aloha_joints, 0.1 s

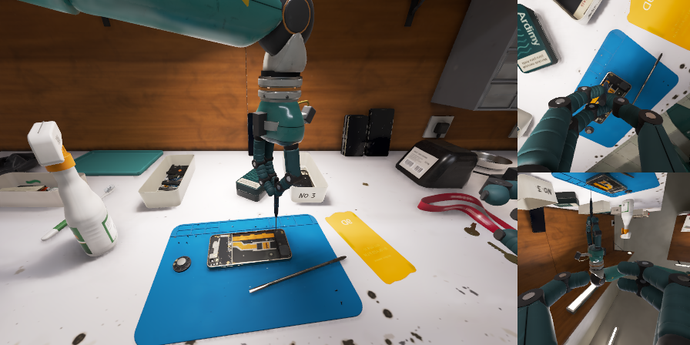R joints -15 49 3 120 -40 44 -5, 338 -223 932, 50 87 0, -87 50 -1, 33, tips 0 -26 130, 12 25 131, -12 24 131. L joints 94 24 -80 75 -94 81 -72, 487 -32 862, 0 0 -100, -80 -60 0, 0, tips 0 9 145, 12 -7 147, -12 4 143. Torso joints 470. Base. Head -1 29. Camera 198 -1 1047, 88 -1 -48, -1 -100 0
[1.642, 0.412, -1.400, 1.311, -1.636, 1.414, -1.265, 0.00, 0.000, 0.009, 0.145, 0.012, -0.007, 0.147, -0.012, 0.004, 0.143, -0.254, 0.861, 0.046, 2.087, -0.702, 0.766, -0.095, 0.27, 0.000, -0.026, 0.130, 0.012, 0.025, 0.131, -0.012, 0.024, 0.131, 0.470, 0.000, 0.000, 0.000, -0.010, 0.498]

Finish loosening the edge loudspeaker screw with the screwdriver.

[1.641, 0.410, -1.400, 1.310, -1.636, 1.414, -1.268, 0.00, 0.000, -0.003, 0.139, 0.012, 0.010, 0.138, -0.012, 0.006, 0.142, -0.253, 0.862, 0.047, 2.087, -0.702, 0.766, -0.095, 0.27, 0.000, -0.026, 0.130, 0.012, 0.025, 0.131, -0.012, 0.025, 0.131, 0.470, 0.000, 0.000, 0.000, -0.010, 0.495]
